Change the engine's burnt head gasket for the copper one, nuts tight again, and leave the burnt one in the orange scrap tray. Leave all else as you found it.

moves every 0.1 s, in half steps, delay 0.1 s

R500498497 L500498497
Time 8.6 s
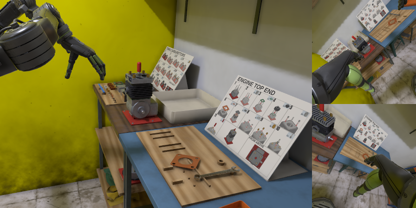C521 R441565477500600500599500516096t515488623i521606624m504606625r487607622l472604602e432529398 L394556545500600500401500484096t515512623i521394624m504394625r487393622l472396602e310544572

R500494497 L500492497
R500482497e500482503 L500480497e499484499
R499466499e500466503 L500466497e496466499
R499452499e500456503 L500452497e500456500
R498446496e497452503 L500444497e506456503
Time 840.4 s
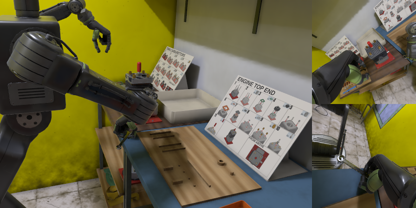C521 R475643512506600501403506522005t517530606i519557606m506543574r490540566l479539560e492577437 L442558569500600500407500464010t515471624i515435626m506456574r490460566l478461560e349538565

Rt500501500i499501501
Rt500504499i500499500m500500499r500500499l500500499
Rt501507498i501497499m500500497r500500497l501500497
Ri501496499
Rm500500497r500500497l501501497
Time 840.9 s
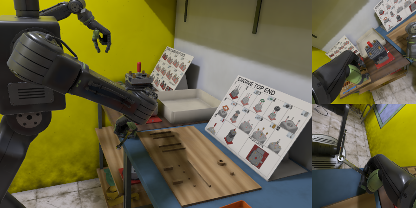C521 R475643512506600501403506522003t518532606i519557607m506543572r490540564l479539558e492577437 L442558569500600500407500464010t515471624i515435626m506456574r490460566l478461560e349538565

Rm500500497r500500497l501500497
Rm500500497l500500498
Rm500500497r500500497l500500498
Rt500502498i500497499m500500497l500501498
hold
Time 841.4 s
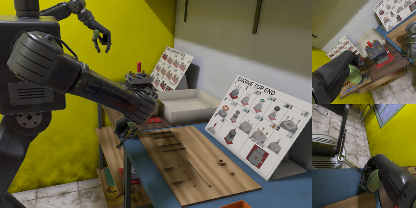C521 R475643512506600501403506522003t518533607i519557607m506544568r490540560l479540554e492577437 L442558569500600500407500464010t515471624i515435626m506456574r490460566l478461560e349538565

Rm500501499r500502500l500501500
hold
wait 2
R501500496
R501494496
R501488496
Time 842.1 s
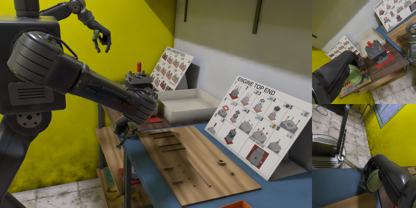C521 R475643512507600501403506522003t518533606i519558607m506544566r490542559l479541554e492577437 L442558569500600500407500464010t515471624i515435626m506456574r490460566l478461560e349538565

R499484497i501496499m500500501
R499478497i501495498
R499474497t500503498i501494497m500500499r499500499
R499466497t500504498i501493496l500500499
R499464497t500505498i501492496m500500498r500501498e513480501
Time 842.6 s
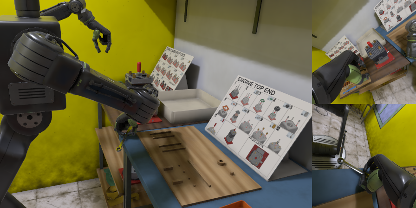C521 R475638512507600501403507522003t518533606i519558608m506544566r490542559l479541554e494575436 L442558569500600500407500464010t515471624i515435626m506456574r490460566l478461560e349538565

R499476497m500500498r500501498l500501498 Le502506501
hold
hold
hold
R514482503
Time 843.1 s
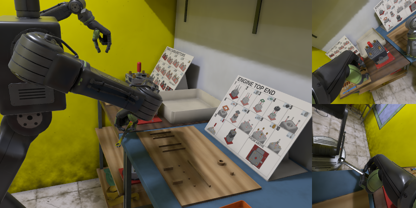C521 R475634511507600501403506522003t518533607i518557608m506544564r490542557l478542552e496573435 L442558569500600500407500464010t515471624i515435626m506456574r490460566l478461560e349539565

R527468508t499505497m500501499r500501499l500500499
R538460508
R544462497500504500500
R556474477500512500500
R565486454500520500500e534484451
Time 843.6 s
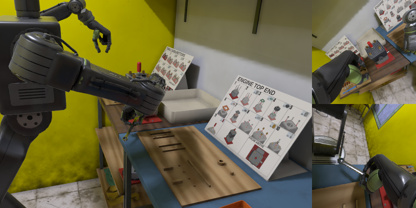C521 R485626512507600501403506524003t518533607i518557608m506545563r490543556l478542551e499568434 L442558569500600500407500464010t515471624i515435626m506456574r490460566l478461560e349539565

R570492441500522500500e537484437
R569494437500524500500e532492433
R569498437500524500500
R569496437500524500500
R569496437500524500500
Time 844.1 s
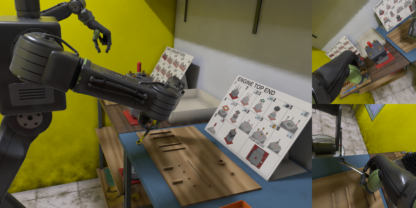C521 R504625497507600499411506545003t518533607i518557608m506545563r490543556l478542551e507566416 L442558569500600500407500464010t515471624i515435626m506456574r490460566l478461560e349539565

R569496438500524500500
R569496438500524500500
R569496437500524500500e507490447
R569496437498524499500e505488453
R569496437498524499500e503490458
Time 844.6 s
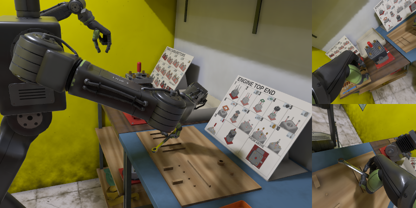C521 R524624480506600498424506564003t518533607i518557608m506545563r490543556l478542551e510565400 L442558569500600500407500464010t515471624i515435626m506456574r490460566l478461560e349539565

R567498436500524500500e502492460
R569496437500524500500e500492466
R569496437501524498500e502492473
R569496437501526498500e501492475
R569496438500526500500e502492484
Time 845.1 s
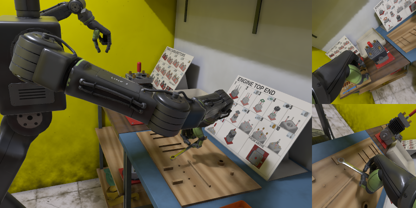C521 R544624463506600497441506580003t518533607i518557608m506545563r490543556l478542551e510562391 L442558569500600500407500464010t515471624i515435626m506456574r490460566l478461560e349539565

R569496438500524500500
R569496438498524499500
R565498441498522499500
R544514459501514498500
R521528478501508498500
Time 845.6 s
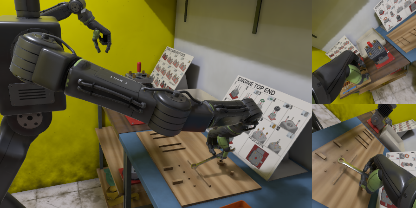C521 R563624447504600495460506592003t518533607i518557608m506545563r490543556l478542551e511561392 L442558569500600500407500464010t515471624i515435626m506456574r490460566l478461560e349539565

R507522492
R501504496
hold
Rt499505498i502492495
R499500497
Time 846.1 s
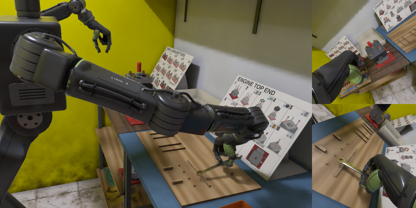C521 R564628446505600495462506592003t518533607i518557608m506545563r490543556l478542551e510562393 L442558569500600500407500464010t515471624i515435626m506456574r490460566l478461560e349539565

R499512497500504500500
R499526497
R499526497500504500500
R498520499
R499516497
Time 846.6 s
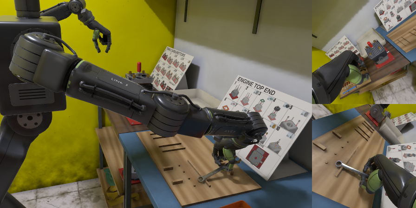C521 R565633445504600495465506593003t516532609i520555606m506545563r490543556l478542551e510565396 L442558569500600500407500464010t515471624i515435626m506456574r490460566l478461560e349539565

R497514497t501507495i500496498
R497514497
R498514499
R498508499
hold
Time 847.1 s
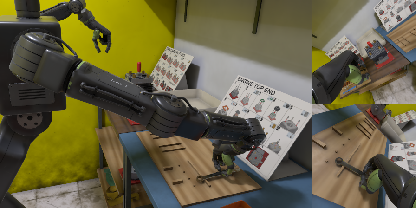C521 R565637445505600495465506594003t517532608i519555605m506545563r490543556l478542551e509566399 L442558569500600500407500464010t515471624i515435626m506456574r490460566l478461560e349539565

hold
Rt500504498i500498500
R499500497t500500501i500499500
Rt500498500i500502500
Rt500495501i499504499
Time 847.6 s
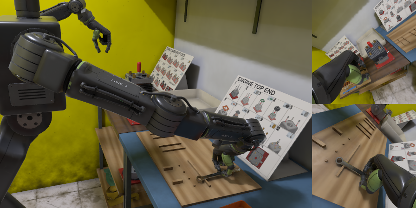C521 R565637446505600495465506594004t517532609i519555606m506545563r490543556l478542551e509566399 L442558569500600500407500464010t515471624i515435626m506456574r490460566l478461560e349539565

Rt500492499i499509500m500500502r500499502l500499501
Rt500496498i499508501m500499506r500500504l501497503
Rt500499498i499506502r500499505l500499504
Rt500502499m500500506r500499503l501499503
Rm500499505r500497504l501500506
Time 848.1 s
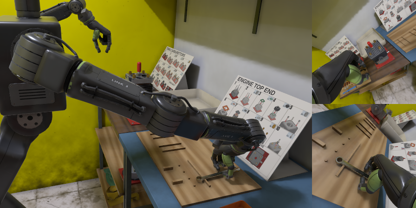C521 R565638446505600495465506593014t517526607i518565607m506544569r490542560l478540554e509566399 L442558569500600500407500464010t515471624i515435626m506456574r490460566l478461560e349539565

Ri500501501m500499505r500498504
R499494497
R499480497r500500502
R499460497r500500502
R497438497r500500501e509472460
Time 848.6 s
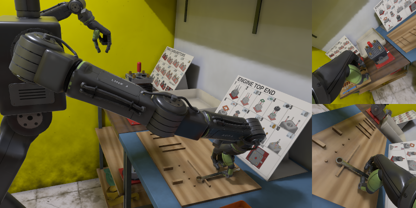C521 R565635445505600495465506593013t517527607i518566608m506543574r490540565l479539559e510565395 L442558569500600500407500464010t515471624i515435626m506456574r490460566l478461560e349539565

R497430497
R499452497
hold
R498498499
hold
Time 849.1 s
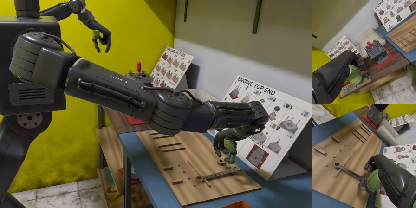C521 R565624445505600495465506593013t517527607i518566608m506543574r490540566l479539559e511560390 L442558569500600500407500464010t515471624i515435626m506456574r490460566l478461560e349539565

hold
R487458489500506500500t499495500i499506500
R472422479500512500500t498486505i497517507
R455420468502520501500t499483513i498521516
R438436459502528501500t499483515e471472390
